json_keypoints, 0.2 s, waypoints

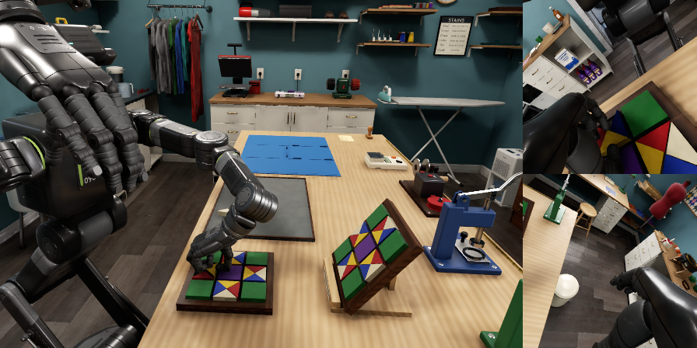R 556 -399 417, 0 0 -100, 100 0 0, 96, tips 15 -12 123, 21 106 124, 4 106 125, -13 107 122, -28 104 102. L 474 -69 28, -2 -1 -100, 92 38 -2, 12, tips 17 -27 107, 18 -63 108, 6 -43 68, -10 -41 61, -22 -41 55. Camera 854 -631 540, -38 85 -36, 91 41 2
{"right": {"points": [556.0, -398.7, 537.2, 498.1, -398.5, 417.1, 614.1, -398.6, 417.2], "thumb": [14.9, -12.0, 123.1], "index": [21.1, 105.6, 124.2], "middle": [3.9, 106.3, 125.3], "ring": [-12.5, 106.7, 121.6], "little": [-28.2, 104.3, 102.2]}, "left": {"points": [476.9, -68.7, 148.1, 488.9, -63.4, 27.7, 459.8, -75.3, 28.4], "thumb": [17.1, -26.8, 107.0], "index": [17.7, -63.2, 107.7], "middle": [6.5, -43.4, 68.5], "ring": [-10.3, -40.9, 60.7], "little": [-21.6, -40.5, 54.9]}}

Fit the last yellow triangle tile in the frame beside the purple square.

{"right": {"points": [555.9, -398.4, 537.3, 498.1, -398.1, 417.2, 614.1, -398.2, 417.3]}, "left": {"points": [479.2, -68.1, 147.4, 489.8, -63.2, 27.1, 463.4, -74.1, 27.7], "thumb": [16.6, -28.3, 106.5], "index": [17.7, -61.2, 107.2], "middle": [6.5, -43.4, 68.8], "ring": [-10.5, -41.1, 60.6], "little": [-20.9, -40.3, 55.3]}}
